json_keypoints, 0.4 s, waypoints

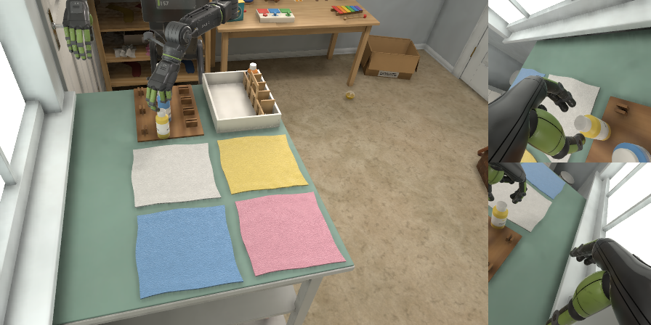R 500 -299 1062, 0 0 -100, 100 0 0, 96, tips 15 -12 123, 21 106 124, 4 106 125, -13 107 122, -28 104 102. L 666 -87 948, 0 0 -100, -82 57 0, 43, tips 15 -18 124, 23 -76 125, 6 -76 125, -10 -40 66, -21 -40 60. Base. Camera 1691 -54 1682, -69 18 -70, 18 98 7
{"right": {"points": [500.0, -299.1, 1181.6, 441.8, -298.8, 1061.7, 557.8, -298.7, 1061.5], "thumb": [14.9, -12.1, 123.1], "index": [21.1, 105.6, 124.2], "middle": [3.9, 106.3, 125.3], "ring": [-12.6, 106.7, 121.6], "little": [-28.2, 104.4, 102.2]}, "left": {"points": [665.5, -87.2, 1068.0, 640.4, -68.8, 947.9, 691.8, -104.9, 948.0], "thumb": [15.1, -18.0, 123.9], "index": [23.5, -75.6, 125.4], "middle": [6.4, -76.0, 125.3], "ring": [-9.6, -40.0, 65.9], "little": [-21.0, -39.5, 59.5]}, "base": [0.0, 0.0, 0.000]}

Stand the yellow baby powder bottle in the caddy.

{"right": {"points": [500.2, -299.1, 1181.5, 441.9, -298.8, 1061.7, 557.9, -298.7, 1061.4], "thumb": [14.9, -12.0, 123.1]}, "left": {"points": [666.6, -86.6, 1034.8, 643.3, -69.4, 914.8, 691.0, -103.0, 914.9], "thumb": [15.2, -19.4, 124.1], "index": [23.5, -73.2, 125.4], "middle": [6.4, -73.5, 125.3], "ring": [-10.6, -40.0, 65.9], "little": [-21.0, -38.5, 59.5]}}
